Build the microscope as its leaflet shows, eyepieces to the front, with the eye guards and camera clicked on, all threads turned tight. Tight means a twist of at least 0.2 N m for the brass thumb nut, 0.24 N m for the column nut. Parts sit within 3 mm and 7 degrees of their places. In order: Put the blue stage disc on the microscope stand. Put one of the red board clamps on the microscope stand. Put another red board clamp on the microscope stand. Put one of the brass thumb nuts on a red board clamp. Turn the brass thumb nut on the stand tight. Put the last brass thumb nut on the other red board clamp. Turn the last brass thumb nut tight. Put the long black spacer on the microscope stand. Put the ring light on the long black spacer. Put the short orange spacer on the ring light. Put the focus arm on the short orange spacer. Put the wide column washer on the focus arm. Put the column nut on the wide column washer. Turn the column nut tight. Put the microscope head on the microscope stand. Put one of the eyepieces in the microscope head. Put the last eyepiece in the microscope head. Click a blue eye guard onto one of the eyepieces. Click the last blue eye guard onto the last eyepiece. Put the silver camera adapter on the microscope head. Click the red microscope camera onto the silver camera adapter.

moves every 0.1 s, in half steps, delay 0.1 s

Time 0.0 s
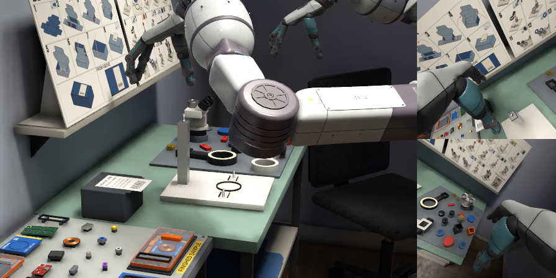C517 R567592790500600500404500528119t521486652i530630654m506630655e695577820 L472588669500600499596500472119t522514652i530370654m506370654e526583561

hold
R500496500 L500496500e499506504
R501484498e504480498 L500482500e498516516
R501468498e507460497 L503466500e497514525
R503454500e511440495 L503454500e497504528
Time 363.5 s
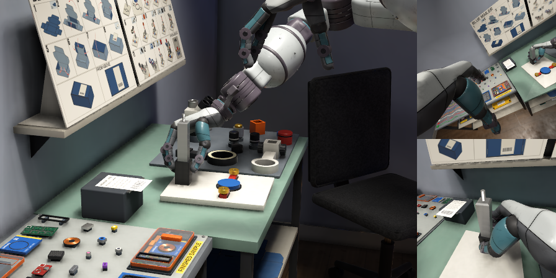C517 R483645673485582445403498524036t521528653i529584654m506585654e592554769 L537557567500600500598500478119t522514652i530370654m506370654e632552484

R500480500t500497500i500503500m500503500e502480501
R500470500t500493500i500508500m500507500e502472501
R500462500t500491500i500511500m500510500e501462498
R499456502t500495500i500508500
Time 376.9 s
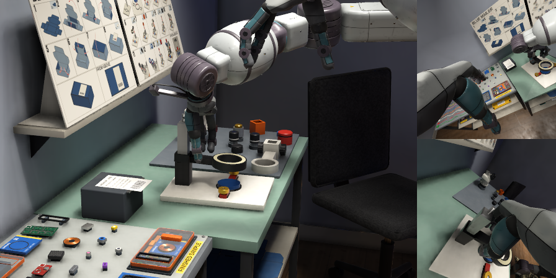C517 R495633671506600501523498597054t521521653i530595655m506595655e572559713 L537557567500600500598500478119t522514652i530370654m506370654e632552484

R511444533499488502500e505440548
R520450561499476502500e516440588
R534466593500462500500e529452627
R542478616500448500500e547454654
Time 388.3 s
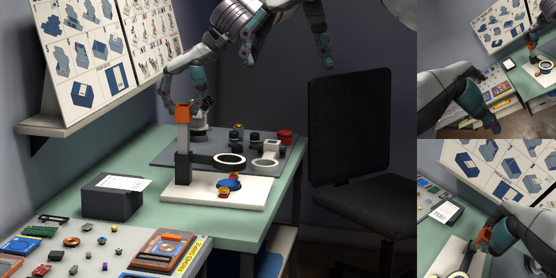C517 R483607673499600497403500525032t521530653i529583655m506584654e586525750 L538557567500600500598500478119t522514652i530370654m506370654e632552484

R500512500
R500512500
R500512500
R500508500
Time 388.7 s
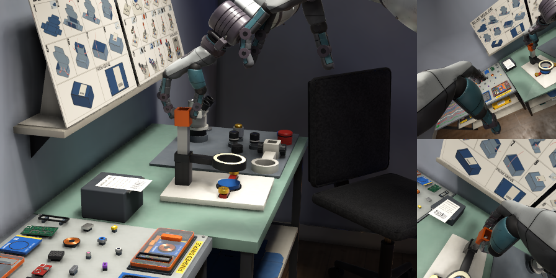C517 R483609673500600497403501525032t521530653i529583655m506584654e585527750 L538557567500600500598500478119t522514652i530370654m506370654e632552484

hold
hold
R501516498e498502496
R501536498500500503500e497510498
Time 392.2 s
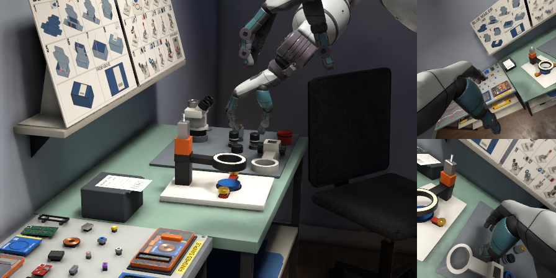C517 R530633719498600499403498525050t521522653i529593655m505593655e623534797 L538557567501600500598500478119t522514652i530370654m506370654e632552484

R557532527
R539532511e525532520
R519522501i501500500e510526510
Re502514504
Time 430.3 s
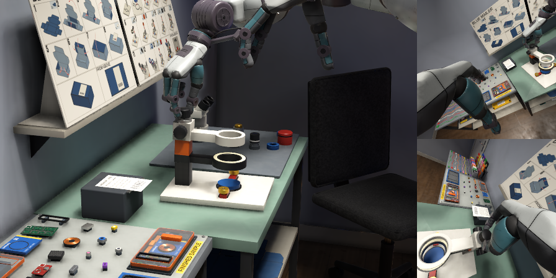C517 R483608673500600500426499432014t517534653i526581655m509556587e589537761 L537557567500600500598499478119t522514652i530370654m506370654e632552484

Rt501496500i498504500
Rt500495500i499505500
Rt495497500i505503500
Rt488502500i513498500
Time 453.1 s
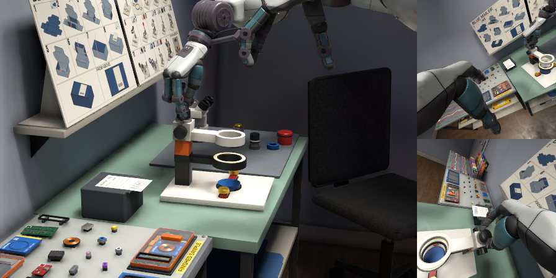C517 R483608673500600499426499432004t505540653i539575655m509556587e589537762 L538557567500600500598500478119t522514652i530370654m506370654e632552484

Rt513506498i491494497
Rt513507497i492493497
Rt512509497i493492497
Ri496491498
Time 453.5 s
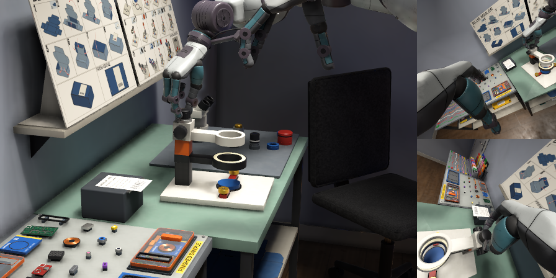C517 R483608673500600499426499432013t515535653i528581655m509556587e589537762 L537557567500600500598500478119t522514652i530370654m506370654e632552484

Rt504498500i497502500
Rt501496500i499505500
Rt500495500i501505500
Rt494498500i507502500
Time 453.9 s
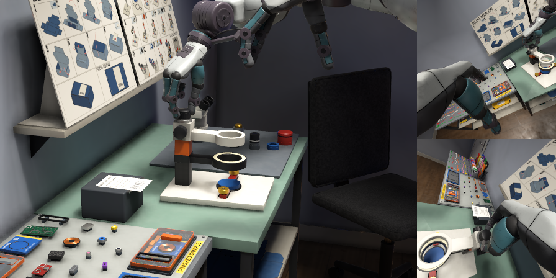C517 R483608673499600499426499432017t521532653i523584655m509556587e589537762 L537557567500600500598500478119t522514652i530370654m506370654e632552484

R500502500t486503500i514497500
Rt481508500i517492500
Rt485510500i514490500
Rt494510500i505491500
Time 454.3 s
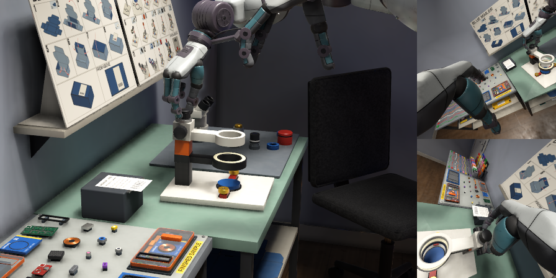C517 R483608673500600500426499432016t507533653i537583655m509556587e589537762 L538557567500600500598500478119t522514652i530370654m506370654e632552484

Rt504511499i497490498
Rt509512499i493489497
Rt510507500
Rt510505500i495494498
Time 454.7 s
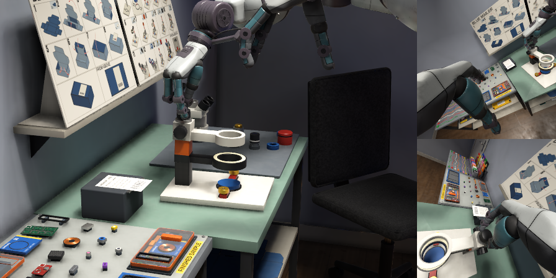C517 R483608673500600500426499432001t502543653i541573654m509556587e589537762 L538557567500600500598500478119t522514652i530370654m506370654e632552484

Rt510504500i494494498
Rt511505499i493495498
Rt512505498i492495497
Rt514506498i492494497
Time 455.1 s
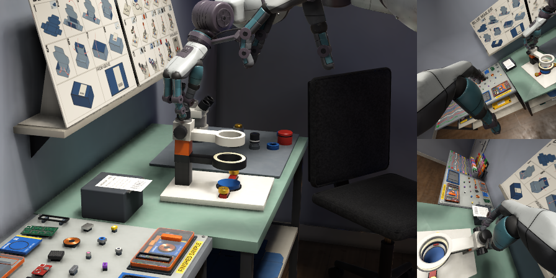C517 R483608673500600499426499432006t506539653i537576655m509556587e589537762 L538557567500600500598500478119t522514652i530370654m506370654e632552484

Rt514507498i492493497
Rt513509498i493492498
Ri495491497
Rt504499500i496501500
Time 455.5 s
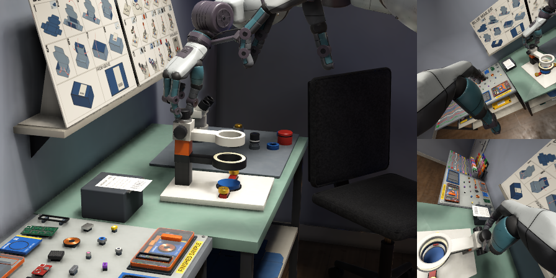C517 R483608673500600499426499432013t517534654i527581655m509556587e589537762 L537557567500600500598500478119t522514652i530370654m506370654e632552484

Rt502496499i498504500
Rt501495499i499505500
Rt497497500i504503500
Rt489501500i511499500
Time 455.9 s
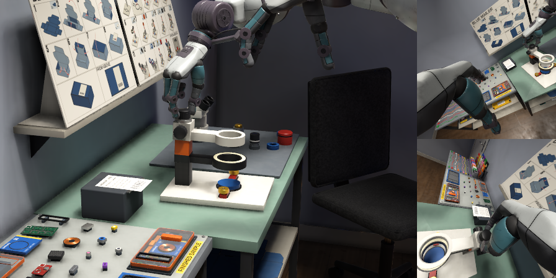C517 R483608673499600499426499432019t521531653i523585655m509556587e589537762 L538557567500600500598500478119t522514652i530370654m506370654e632552484

Rt483507500i517494500
Rt483510500i516490500
Rt490510500i509490500
Rt500510500i500490499
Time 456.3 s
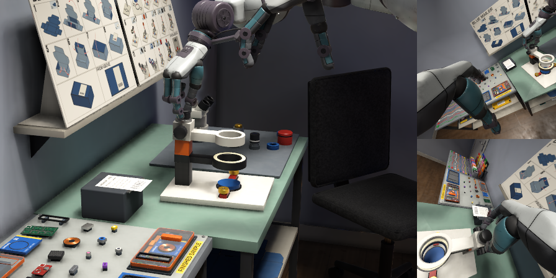C517 R483608673500600500426499432013t503535653i541581655m509556587e589537762 L537557567500600500598500478119t522514652i530370654m506370654e632552484

Rt507512499i494489497
Rt509511499i493490497
Rt510506500i495494498
Rt511505500i495494498
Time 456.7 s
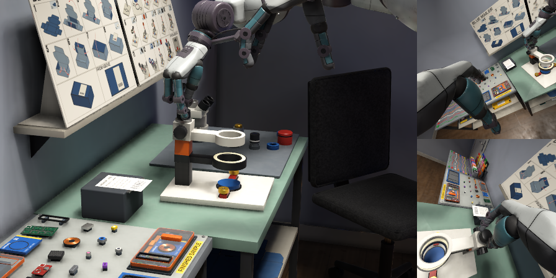C517 R484608673500600500426499432001t502543653i541573654m509556587e589537762 L538557567500600500598500478119t522514652i530370654m506370654e632552484

Rt511504499i494495497
Rt512505498i493495497
Rt513506498i492495497
Rt513506498i491494497
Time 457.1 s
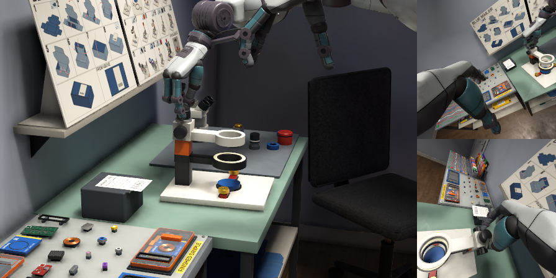C517 R483608673500600499426499432007t507539653i537577655m509556587e589537762 L537557567500600500598500478119t522514652i530370654m506370654e632552484

Rt513508498i492493498
Rt511509497i493491497
Rt509510497
Rt503498500i498502500
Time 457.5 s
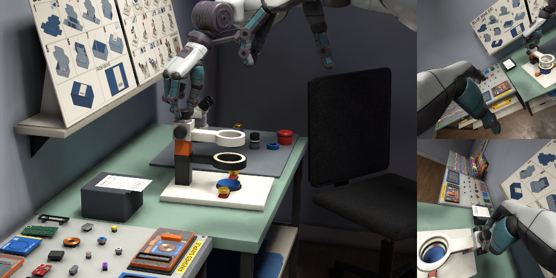C517 R483608673500600499426499432014t518534653i525581655m509556587e589537762 L537557567500600500598500478119t522514652i530370654m506370654e632552484

Rt501495500i500505500
Rt499496500i502505500
Rt492499500i508502500
Rt484504500i514496500
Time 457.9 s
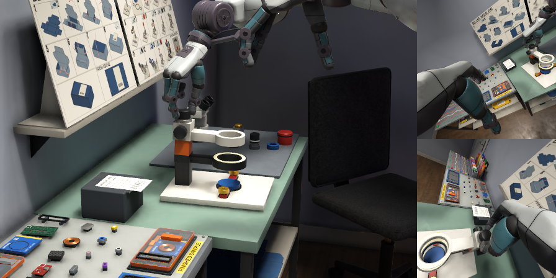C517 R483608673499600499426499432020t521530653i524586655m509556587e589537762 L538557567500600500598500478119t522514652i530370654m506370654e632552484

Rt482509500i517491500
Rt487510500i512490500
Rt497510499i504491499
Rt505511499i496490498
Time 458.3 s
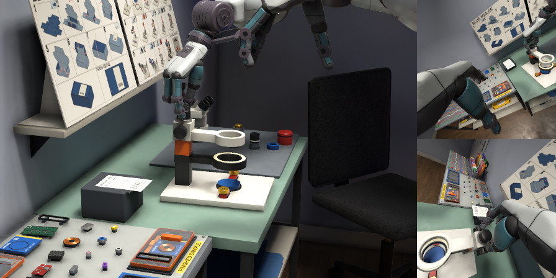C517 R483608673500600500426499432010t501536654i543578655m509556587e589537762 L537557567500600500598500478119t522514652i530370654m506370654e632552484

Rt509511499i493489497
Rt509506500i494493498
Rt510505500i495494498
Rt511505500i495494498
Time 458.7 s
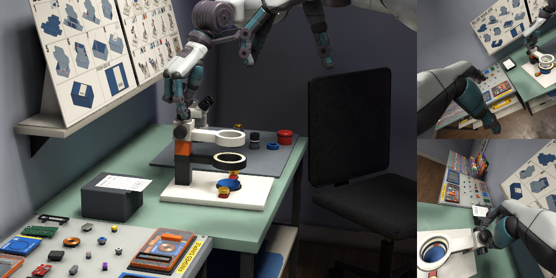C517 R484608673500600500426499432002t503542653i540573654m509556587e589537762 L538557567500600500598500478119t522514652i530370654m506370654e632552484

Rt511505499i493495498
Rt512505498i492495497
Rt513506498i491494497
Rt513508497i492493497
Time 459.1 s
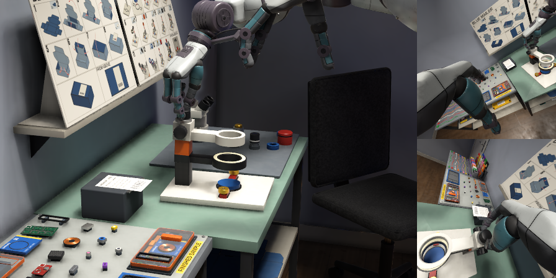C517 R483608673500600499426499432009t509537653i535578655m509556587e589537762 L538557567500600500598500478119t522514652i530370654m506370654e632552484

Rt512509497i493492497
Rt511510497
Rt504499500i497502500
Rt502496500i499504500
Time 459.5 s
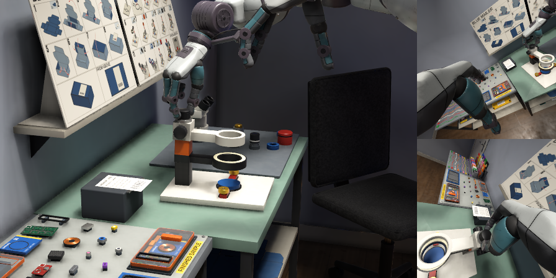C517 R483609673499600499426499432014t519534653i524581654m509556587e589537762 L537557567500600500598500478119t522514652i530370654m506370654e632552484

Rt500495500i500505500
Rt495497500i505502500
Rt487502500i512498500
Rt482508500i517493500
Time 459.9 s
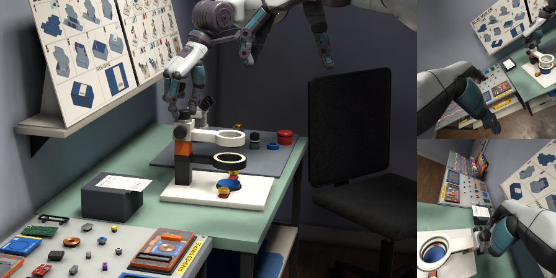C517 R484608673499600500426499432021t520529653i525586654m509556587e589537762 L538557567500600500598500478119t522514652i530370654m506370654e632552484

Rt484511500i515490500
Rt492510500i507491500
Rt502511500i499490499
Rt509511499i494489498
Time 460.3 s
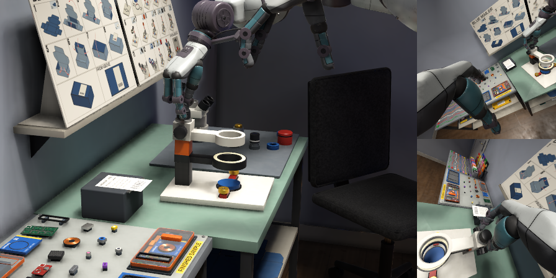C517 R483608673500600500426499432007t500538654i543577655m509556587e589537762 L538557567500600500598500478119t522514652i530370654m506370654e632552484

Rt510507500i494492498
Rt510506500i495494498
Rt510505499i494494497
Rt511505499i494495497
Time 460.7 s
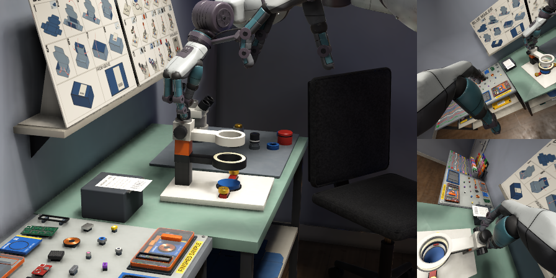C517 R483608673500600499426499432002t503541654i540573655m509556587e589537762 L537557567500600500598500478119t522514652i530370654m506370654e632552484

Rt512505498i492495497
Rt513506498i492495497
Rt514507497i492494497
Rt513508497i493492497
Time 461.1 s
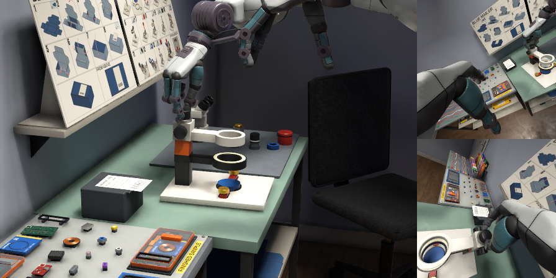C517 R483608673500600499426499432010t510537653i533579655m509556587e589537762 L537557567500600500598500478119t522514652i530370654m506370654e632552484

Rt511509498i494491498
Rt505499500i495501500
Rt503497500i498503500
Rt501496500i500505500
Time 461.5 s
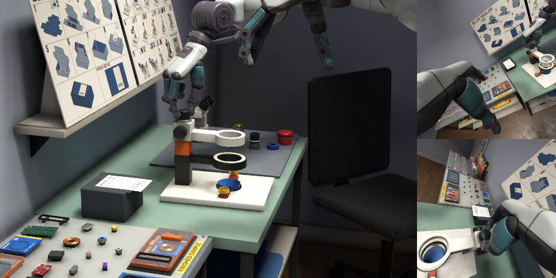C517 R483608673499600499426499432015t520533653i523582655m509556587e589537762 L537557567500600500598500478119t522514652i530370654m506370654e632552484

R500500500t498497500i503503500
Rt490500500i509500500
Rt483505500i515495500
Rt482510500i517491500
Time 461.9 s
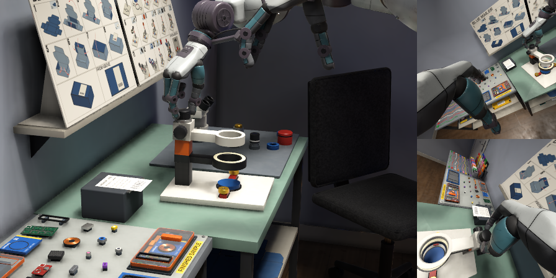C517 R483608673500600500426499432021t517530653i527586655m509556587e589537762 L538557567500600500598500478119t522514652i530370654m506370654e632552484

Rt489510500i511490500
Rt498510499i502491499
Rt506511499i495490498
Rt509511499i493489497
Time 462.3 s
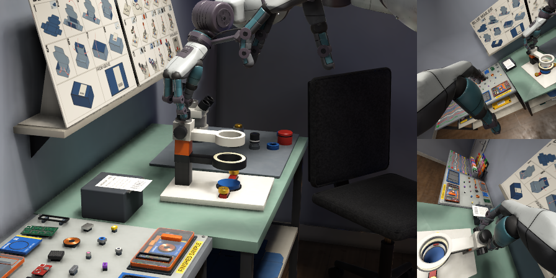C517 R483608673500600500426499432004t500540653i543575655m509556587e589537761 L538557567500600500598500478119t522514652i530370654m506370654e632552484

Rt510506500i495493498
Rt510505500i495494498
Rt511504500i494495498
Rt512505499i493495497
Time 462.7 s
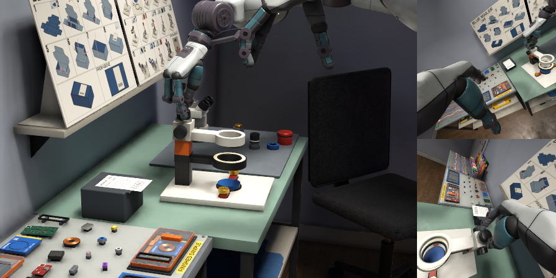C517 R483608673500600500426499432003t504541653i540574655m509556587e589537762 L538557567500600500598500478119t522514652i530370654m506370654e632552484

Rt513505498i492495497
Rt514506498i492494497
Rt514507497i492493497
Rt512509497i493492497
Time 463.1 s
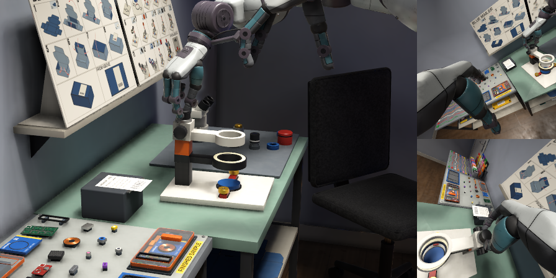C517 R483609673500600499426499432011t512536653i532580655m509556587e589537762 L537557567500600500598500478119t522514652i530370654m506370654e632552484

Rt510510497
Rt504499500i497502500
Rt501496500i499505500
Rt499496500i500505500
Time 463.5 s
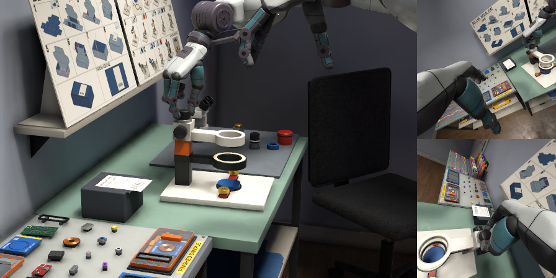C517 R483609673499600499426499432015t521533653i524582654m509556587e589537762 L537557567500600500598499478119t522514652i530370654m506370654e632552484

Rt493498500i506502500
Rt486502500i514497500
Rt482508500i517492500
Rt485510500i514490500
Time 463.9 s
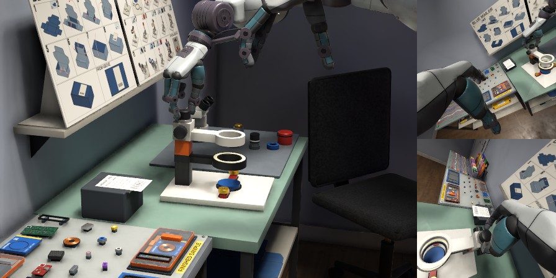C517 R483608673500600500426499432020t513530653i531586655m509556587e589537761 L538557567500600500598500478119t522514652i530370654m506370654e632552484

Rt494510500i505491500
Rt504511499i498490498
Rt509512499i493489497
Rt510506500i494493498
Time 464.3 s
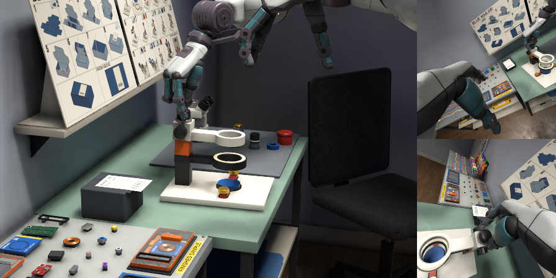C517 R483608673500600500426499432002t501542653i542574654m509556587e589537761 L538557567500600500598500478119t522514652i530370654m506370654e632552484

hold
Rt511505500i495494498
Rt511505499i494495498
Rt512505498i492495497
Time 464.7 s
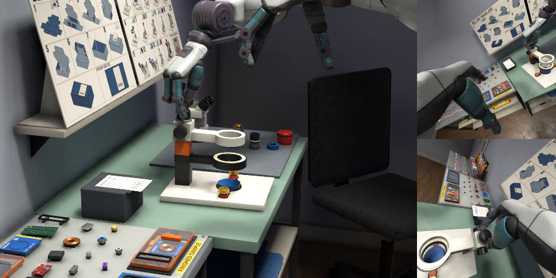C517 R483608673500600500426499432004t505541654i539575655m509556587e589537762 L538557567500600500598500478119t522514652i530370654m506370654e632552484

Rt513506498i491494497
Rt514507497i492493497
Rt513509497i493492497
Rt511510497i495491497
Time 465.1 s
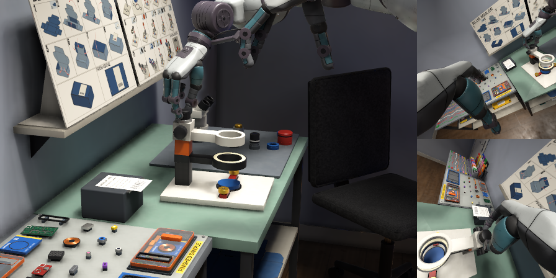C517 R483609673500600499426499432012t513535653i529580655m509556587e589537762 L537557567500600500598500478119t522514652i530370654m506370654e632552484

Rt505499500i496501500
Rt502497500i498504500
Rt501496500i500505500
Rt497497500i504503500
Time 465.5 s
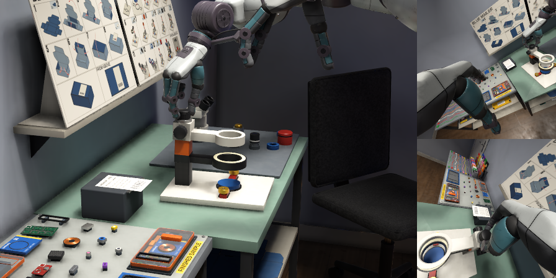C517 R483608673499600499426499432017t521532653i523583655m509556587e589537762 L537557567500600500598500478119t522514652i530370654m506370654e632552484

Rt489501500i511499500
Rt482506500i516494500
Rt482510500i516490500
Rt490510500i509491500
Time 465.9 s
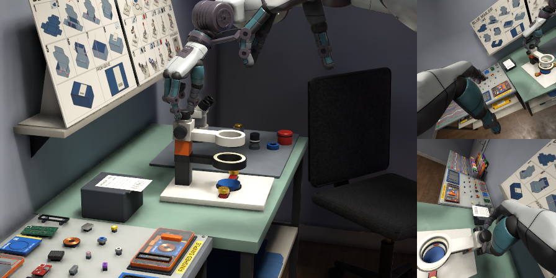C517 R483608673500600500426499432018t510531653i534584655m509556587e589537762 L538557567500600500598500478119t522514652i530370654m506370654e632552484

Rt501511499i501491499
Rt508512499i494490498
Rt509510499i493490497
Rt510505500i495493498
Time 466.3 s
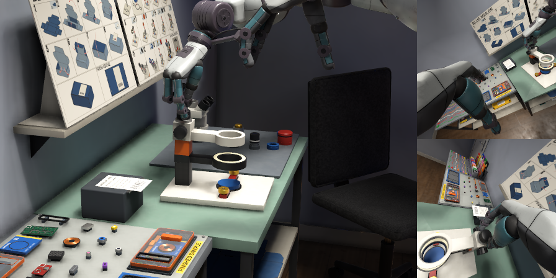C517 R483608673500600500426499432001t502543653i542573654m509556587e589537762 L538557567500600500598500478119t522514652i530370654m506370654e632552484

Ri495494498
R500500500t511505499i494495497
Rt512505498i493495497
Rt513505498i492495497
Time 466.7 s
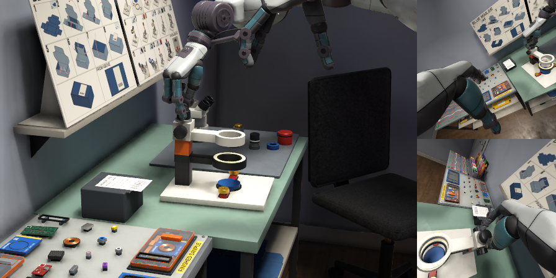C517 R483608673500600499426499432005t505540653i538575655m509556587e589537762 L537557567500600500598500478119t522514652i530370654m506370654e632552484

Rt514506498i492494497
Rt513508498i492493498
Rt512509498i493492498
hold
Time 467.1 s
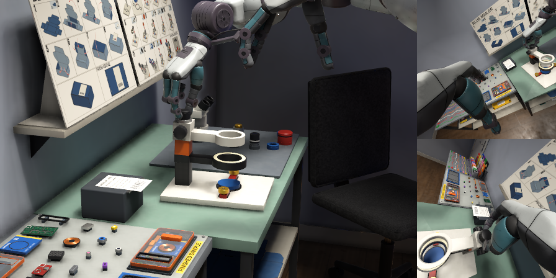C517 R483609673500600499426499432013t515535653i528581654m509556587e589537762 L537557567500600500598499478119t522514652i530370654m506370654e632552484

Rt503498500i497502500
Rt501495500i499505500
Rt499495500i502504500
Rt492498500i508501500
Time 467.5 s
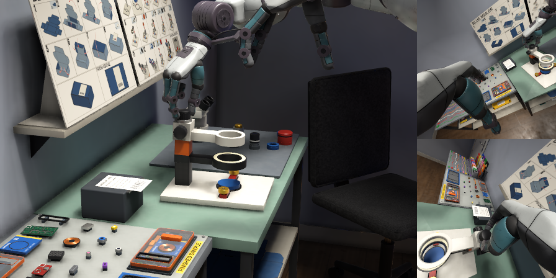C517 R483608673499600499426499432018t520532653i523584655m509556587e589537762 L537557567500600500598500478119t522514652i530370654m506370654e632552484

Rt485504500i515496500
Rt482509500i517491500
Rt487511499i512490499
Rt497511499i504491499
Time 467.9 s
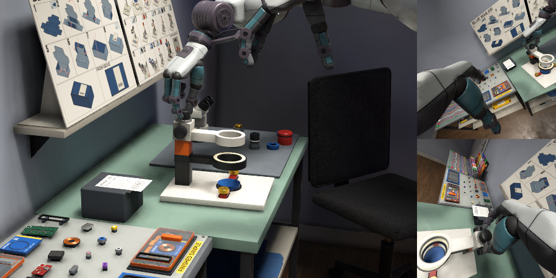C517 R483608673500600500426499432015t506533654i538582655m509556587e589537762 L538557567500600500598500478119t522514652i530370654m506370654e632552484

Rt505511499i497490498
Rt509511500i494490498
Rt509506500i494493498
Rt509505500i494494498
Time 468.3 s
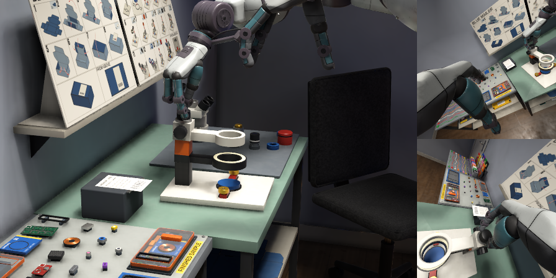C517 R483608673500600500426499432001t502543653i542573654m509556587e589537762 L538557567500600500598500478119t522514652i530370654m506370654e632552484

Rt510505500i494495498
Rt511505499i493495498
Rt513505498i492495497
Rt514506498i492494497
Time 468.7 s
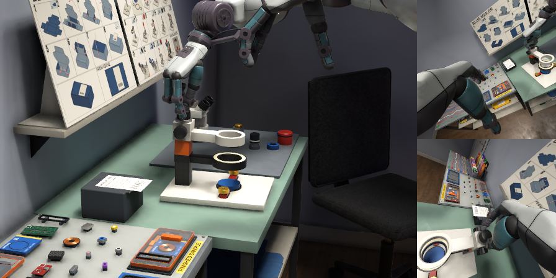C517 R483608673500600500426499432006t506539654i537576655m509556587e589537762 L538557567500600500598500478119t522514652i530370654m506370654e632552484

Rt513507497i492493497
Rt512509497i493492497
Rt510510497
Rt504499500i497502500
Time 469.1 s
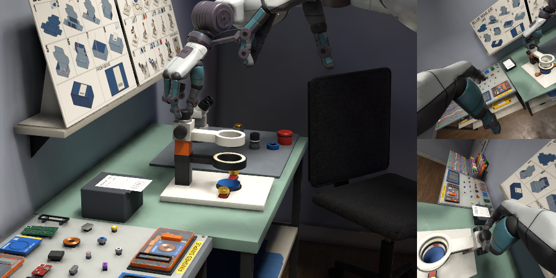C517 R483609673500600499426499432014t517534653i526581655m509556587e589537762 L537557567500600500598499478119t522514652i530370654m506370654e632552484

Rt502496500i499504500
Rt501495500i500505500
R500500500t495497500i505502500
Rt487502500i512498500
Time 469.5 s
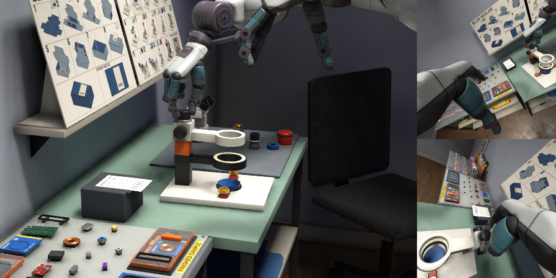C517 R483608673499600499426499432020t521530653i523585654m509556587e589537762 L538557567500600500598500478119t522514652i530370654m506370654e632552484

Rt482508500i517493500
Rt483511500i515490500
Rt492510500i507491500
Rt502511500i499490499
